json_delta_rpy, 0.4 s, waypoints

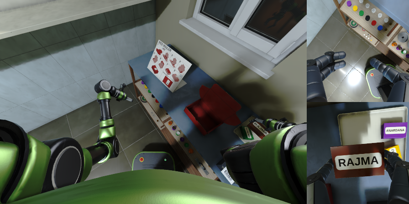R 321 -725 121, 14 -21 -97, -85 -53 0, 110, tips 0 -63 146, 12 64 147, -12 64 147. L 550 216 131, 36 -9 -93, -38 -92 -6, 52, tips 0 36 133, 12 -34 134, -12 -34 134. Base. Camera 100 -2 856, 50 1 -87, 1 -100 0

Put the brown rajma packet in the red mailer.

{"right": {"position": {"x": -87.8, "y": 170.7, "z": 1.3}, "rotation": {"roll": 0.5, "pitch": 0.5, "yaw": -0.6}, "grip": 0.75, "thumb": {"thumb_x": 0.0, "thumb_y": 19.8, "thumb_z": 2.6}, "index": {"index_x": 0.0, "index_y": -18.5, "index_z": 2.1}, "middle": {"middle_x": 0.0, "middle_y": -18.5, "middle_z": 2.1}}, "left": {"position": {"x": 0.1, "y": 0.0, "z": -0.1}, "rotation": {"roll": -0.1, "pitch": 0.0, "yaw": 0.0}, "thumb": {"thumb_x": 0.0, "thumb_y": -0.1, "thumb_z": -0.2}, "index": {"index_x": 0.0, "index_y": -0.9, "index_z": 0.0}, "middle": {"middle_x": 0.0, "middle_y": -0.3, "middle_z": 0.1}}}
